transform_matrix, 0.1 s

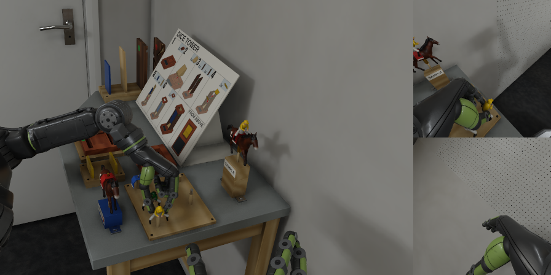R 414 26 309, 23 96 14, 90 -26 34, 96, tips 15 -12 123, 21 106 124, 4 106 125, -13 107 122, -28 104 102. L 348 380 64, -3 -45 -89, -100 6 0, 5, tips 15 -31 124, 16 -59 126, 6 -43 74, -10 -40 66, -21 -39 60. Camera 291 -293 655, 18 84 -51, 98 -15 10
right matrix: -0.364 0.903 0.229 0.414 -0.050 -0.265 0.963 0.026 0.930 0.339 0.141 0.309; gripper: 0.096; thumb: 0.015 -0.012 0.123; index: 0.021 0.106 0.124; middle: 0.004 0.106 0.125; ring: -0.013 0.107 0.122; little: -0.028 0.104 0.102
left matrix: -0.053 -0.998 -0.032 0.348 -0.891 0.062 -0.450 0.380 0.451 0.005 -0.892 0.064; gripper: 0.005; thumb: 0.015 -0.031 0.124; index: 0.016 -0.059 0.126; middle: 0.006 -0.043 0.074; ring: -0.010 -0.040 0.066; little: -0.021 -0.039 0.060

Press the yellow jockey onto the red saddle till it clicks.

right matrix: -0.364 0.903 0.229 0.414 -0.051 -0.265 0.963 0.026 0.930 0.339 0.142 0.309
left gripper: 0.004; index: 0.017 -0.054 0.126
